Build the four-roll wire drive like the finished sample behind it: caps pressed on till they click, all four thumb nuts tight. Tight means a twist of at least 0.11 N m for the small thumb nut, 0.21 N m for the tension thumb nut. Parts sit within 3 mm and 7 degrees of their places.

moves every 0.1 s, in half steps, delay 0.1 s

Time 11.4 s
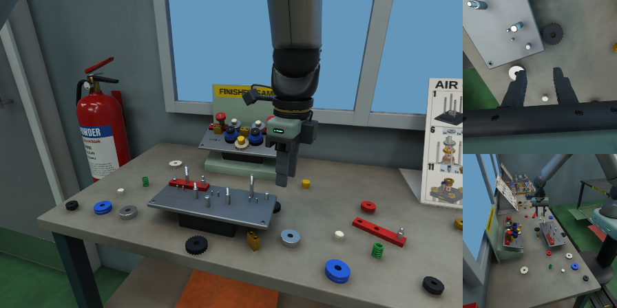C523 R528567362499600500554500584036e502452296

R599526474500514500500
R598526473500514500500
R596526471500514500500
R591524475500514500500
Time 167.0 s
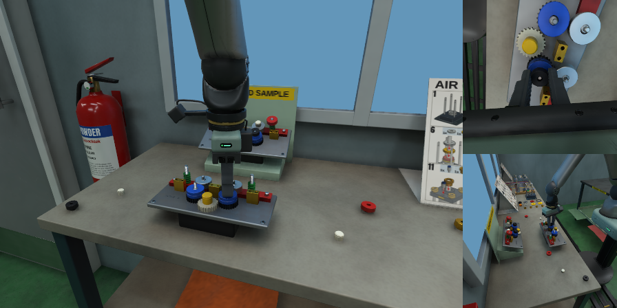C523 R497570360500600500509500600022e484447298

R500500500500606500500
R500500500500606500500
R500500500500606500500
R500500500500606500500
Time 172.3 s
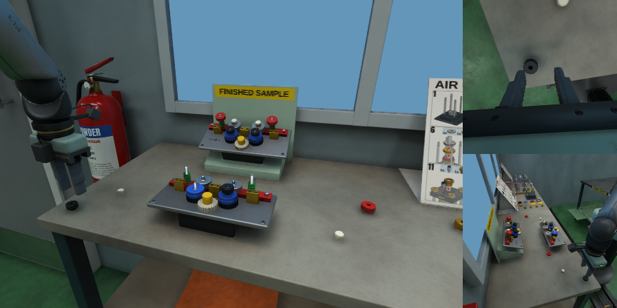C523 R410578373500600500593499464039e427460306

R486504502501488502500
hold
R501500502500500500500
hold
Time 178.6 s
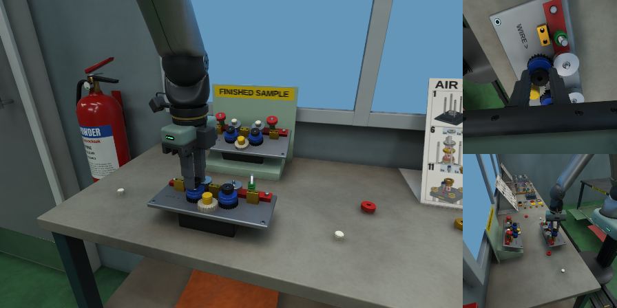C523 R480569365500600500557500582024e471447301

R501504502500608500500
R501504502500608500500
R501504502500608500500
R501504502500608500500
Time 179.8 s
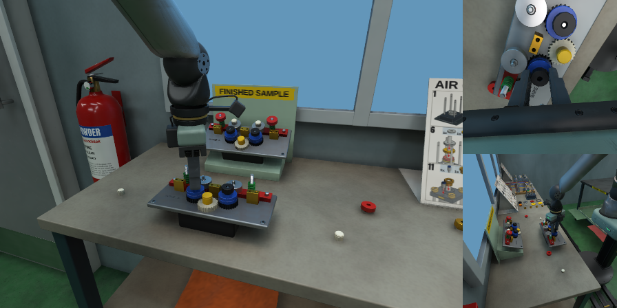C523 R480569365499600500507500400024e450450305

R502504499500608500500
R502504499500610500500e455522512
R502504499500610500500
R500504500500604500500
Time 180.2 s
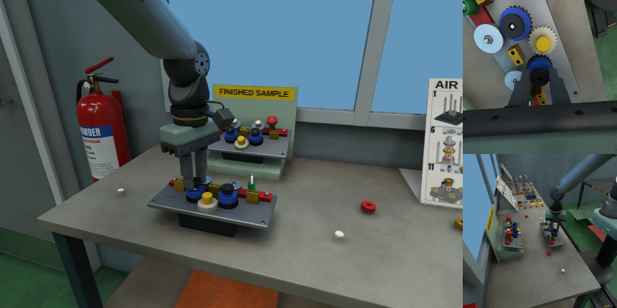C523 R480569365499600501431500428024e442453306

R500504500500576500500
R502504499500544500500
R502504499500522500500
hold
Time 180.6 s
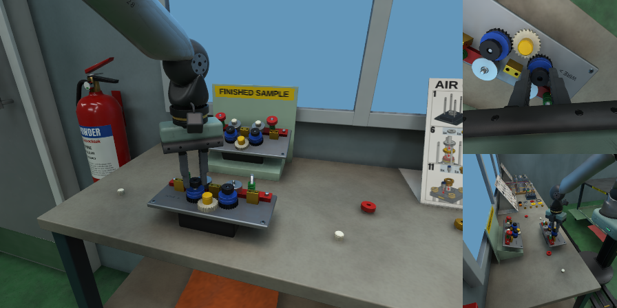C523 R480569365500600501405500468024e435457307

hold
R500504500498500501515
R501502502498494501507
R501502502500468500500
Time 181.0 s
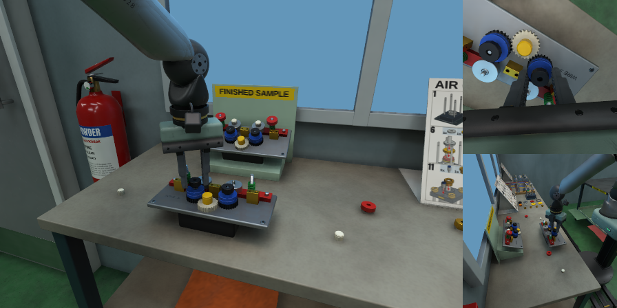C523 R480570365500600500405500469039e435457308

R500500500500438500500
R500500500500414500500
R500500500500400500500
R500498500500396500500
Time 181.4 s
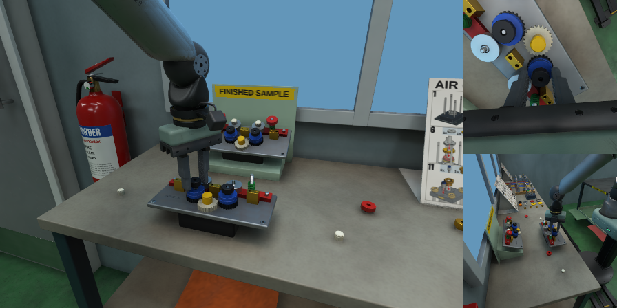C523 R480570365500600500433500426031e440455307

R500498500500394500500
R500500500500394500500
R500500500500394500500e531488494
R500500500500394500500
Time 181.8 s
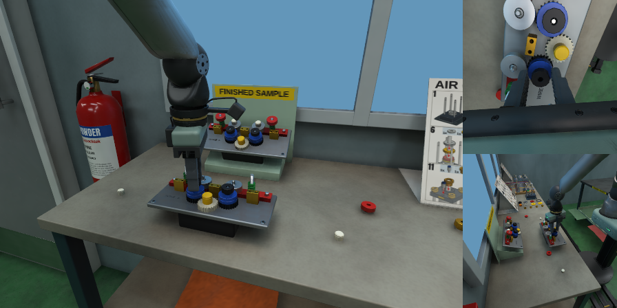C523 R480570365500600500509500400031e449451305

R500500500500394500500
R502500499500394500500
R500500500500394500500
R500500500500394500500
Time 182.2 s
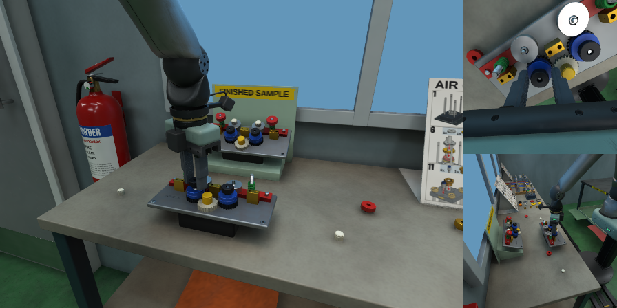C523 R480570365500600500579500439031e456449304

R500500500500394500500
R500500500500394500500
R500500500500394500500e526498495
R500500500500394500500
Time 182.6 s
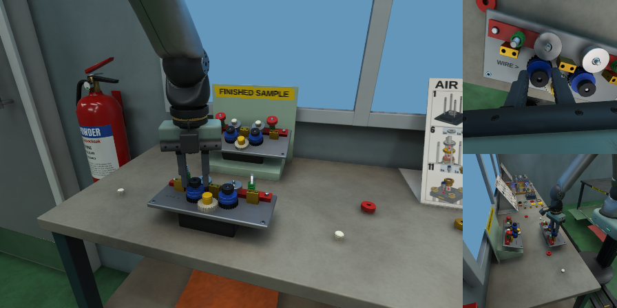C523 R480570365500600500599500516031e464447302

R500500500500392500500
R500500500500392500500
R500500500500394500500
R500500500500394500500
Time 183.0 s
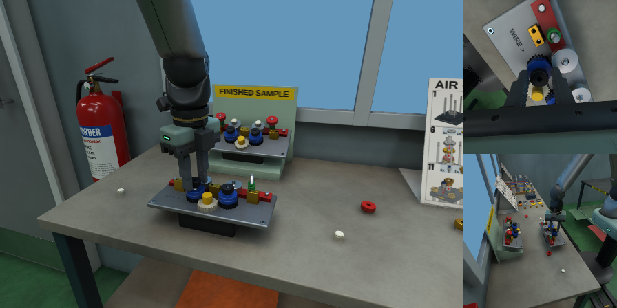C523 R480570365500600500555500584031e471447301

R500500500500394500500
R500500500500394500500
R500500500500396500500
R500500500500408500500
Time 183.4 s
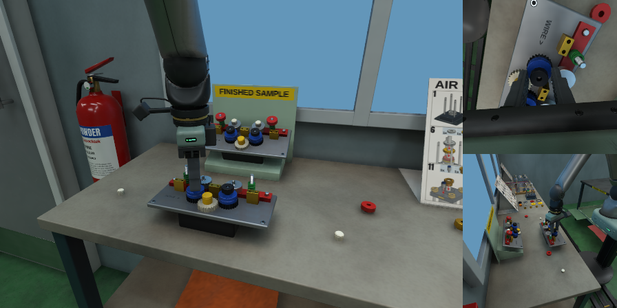C523 R480570365500600500476500597031e478447301

R500500500500426500500e514500496
R500500500500458500500
R500500500500486500500
hold
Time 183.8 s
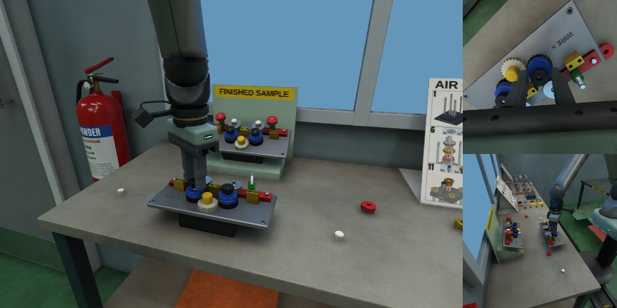C523 R480569365500600500436500577031e481448300

R500500500500500500483
hold
hold
hold
R500500500500504500500
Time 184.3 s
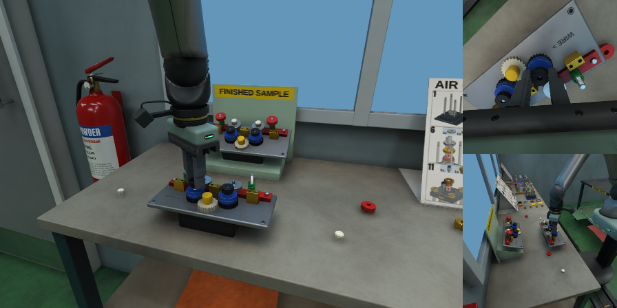C523 R480569365500600500435500576022e482448300

R500500500500518500500
R500500500500538500500
R498500501500568500500
R498502501502594499500
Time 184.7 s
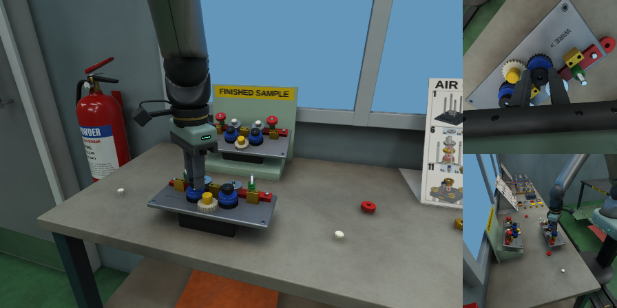C523 R480569365500600500447500585022e480448300

R498502501502604499500
R498502501500606500500
R498502501500606500500
R499502502502606499500
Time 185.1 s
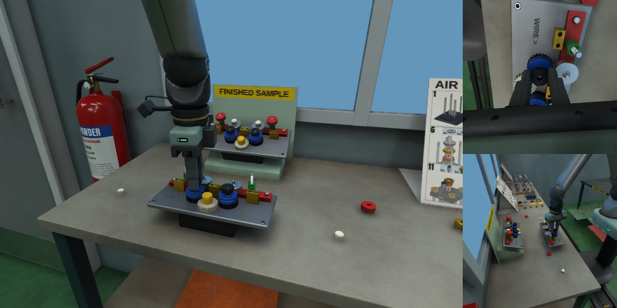C523 R481570365500600500521500598022e474447301

R499502502500606500500
R499502502500606500500
R499502502502606499500
R499502504502608499500e462504506
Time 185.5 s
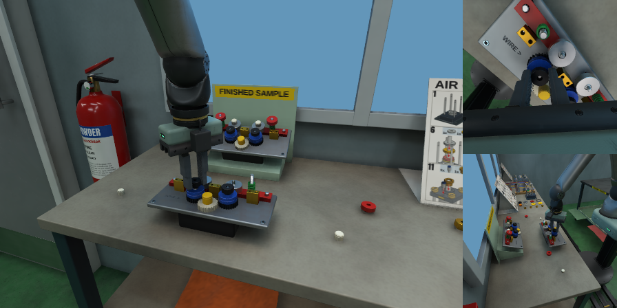C523 R480570364500600500586500551022e468447302

R499502504500608500500
R501502504500606500500
R501502504502606499500
R501502504502608499500
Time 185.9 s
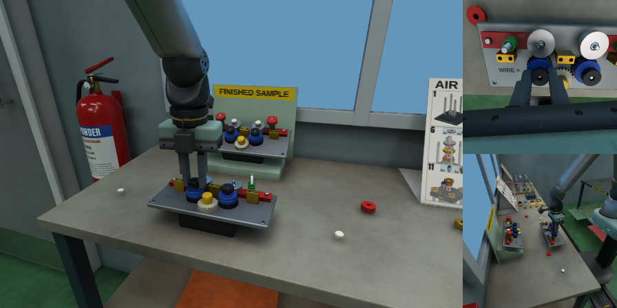C523 R480570364500600499596500472022e460448303

R501502504500608500500
R503502503500608500500
R503502503502606499500e459510509
R502502501502606499500
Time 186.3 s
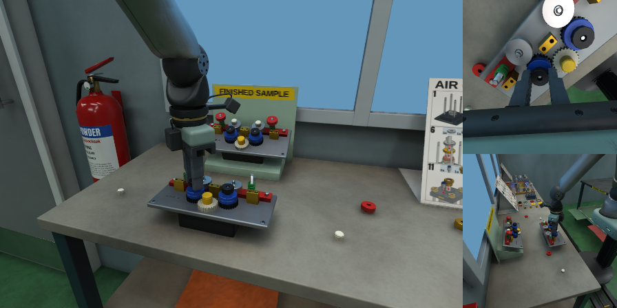C523 R480570365500600500544500410022e453450304

R502502501500608500500
R502502501500608500500
R502502501499606498500
R502502499499606498500
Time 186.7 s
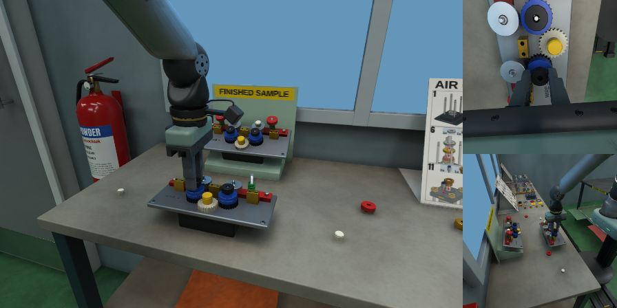C523 R480570365499600500464500407022e445452306

R502502499500608500500
R502502499500602500500
R502502499499578498500
R502502499500550500500e475518507
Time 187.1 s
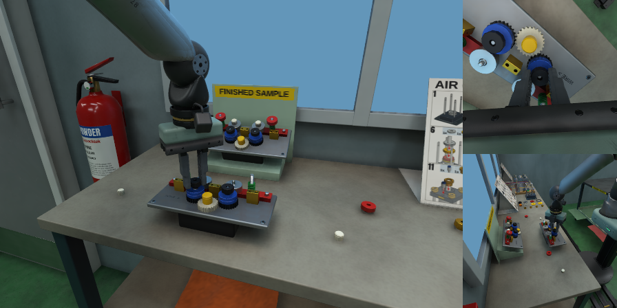C523 R480570365500600500408500462022e436456307

R501502498500524500500
hold
hold
R501500498498500501515
